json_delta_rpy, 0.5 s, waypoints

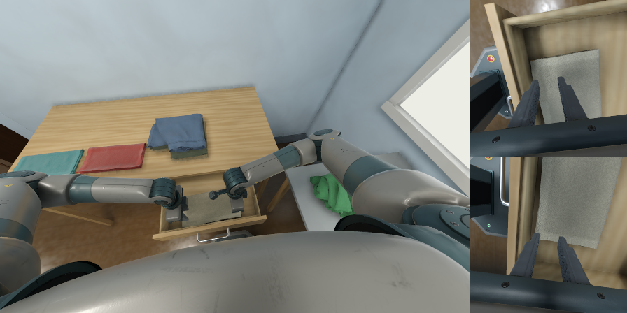R 319 -41 784, -6 0 -100, 100 1 -6, 34. L 317 189 783, -6 -1 -100, 100 1 -6, 34. Base. Head -9 57. Camera 124 -9 1523, 53 -8 -84, -15 -99 0

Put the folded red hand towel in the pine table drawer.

{"right": {"position": {"x": 68.5, "y": -0.9, "z": 93.4}, "rotation": {"roll": -0.4, "pitch": -3.1, "yaw": 0.0}, "grip": 0.36}, "left": {"position": {"x": 67.3, "y": -0.8, "z": 93.3}, "rotation": {"roll": 0.0, "pitch": -3.1, "yaw": 0.1}, "grip": 0.36}, "base": {"forward": -0.1, "left": 0.0, "turn_left": 0.0}}
